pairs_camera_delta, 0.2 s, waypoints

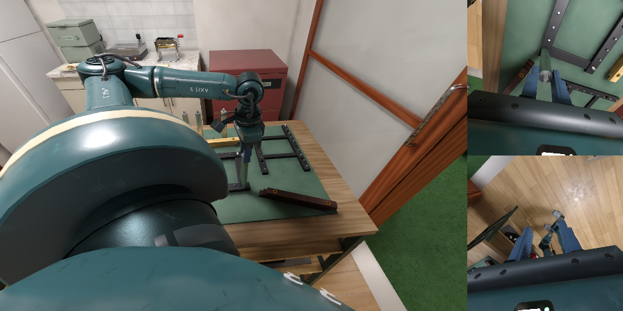R 513 323 2, -1 73 68, -24 66 -71, 46. L 36 0 563, 0 73 68, -22 -67 71, 22. Base. Head 57 43. Camera 559, 0 -73 -68

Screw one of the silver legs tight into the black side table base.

L: position x=+0 y=+0 z=+0 rotation rx=+0.0 ry=-4.0 rz=-3.0 grip=+15 | base forward=+0 left=+0 turn_left=+0.0 | head pan=-0.1 tilt=+0.0
